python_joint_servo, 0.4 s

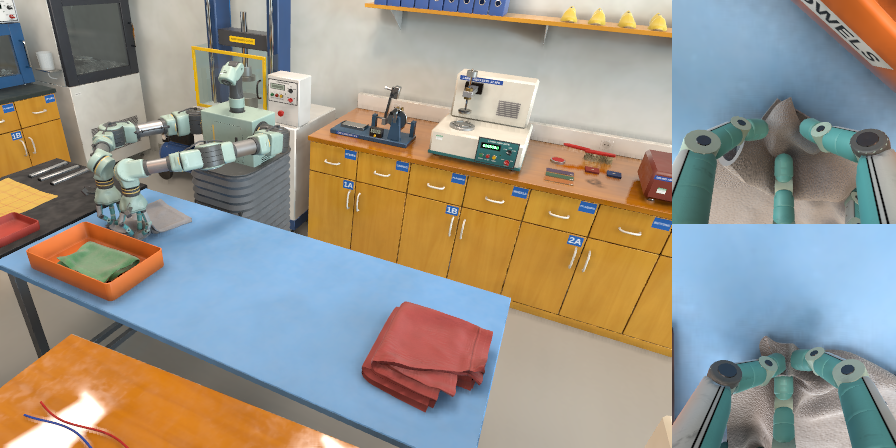R joints 90 30 -92 77 -124 106 26, 588 -187 20, 1 0 -100, -98 20 -1, 6, tips 0 -5 145, 11 8 146, -13 7 145. L joints 97 -5 -108 50 -102 96 0, 597 -43 31, 0 0 -100, 92 -40 0, 33, tips 0 25 147, 21 -13 146, -21 -12 146. Torso joints 248. Base. Camera 1616 1232 940, -79 -36 -50, -45 89 5
right.servo_j([1.569, 0.518, -1.611, 1.350, -2.157, 1.845, 0.453])
right.gripper.move(0.006)
right.move_thumb(0.000, -0.005, 0.145)
right.move_index(0.011, 0.008, 0.146)
right.move_middle(-0.013, 0.007, 0.145)
left.servo_j([1.691, -0.081, -1.880, 0.875, -1.784, 1.683, -0.007])
left.gripper.move(0.033)
left.move_thumb(0.000, 0.025, 0.147)
left.move_index(0.021, -0.013, 0.146)
left.move_middle(-0.021, -0.012, 0.146)
torso.move(0.248)
base.move(0.000, 0.000, 0.000)

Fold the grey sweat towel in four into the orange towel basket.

right.servo_j([1.567, 0.518, -1.612, 1.351, -2.158, 1.844, 0.454])
right.gripper.move(0.036)
right.move_thumb(0.000, 0.023, 0.123)
right.move_index(-0.026, -0.015, 0.110)
right.move_middle(0.023, -0.013, 0.113)
left.servo_j([1.718, -0.102, -1.876, 0.841, -1.770, 1.727, 0.032])
left.gripper.move(0.046)
left.move_thumb(0.000, 0.031, 0.147)
left.move_index(0.028, -0.016, 0.146)
left.move_middle(-0.027, -0.016, 0.146)
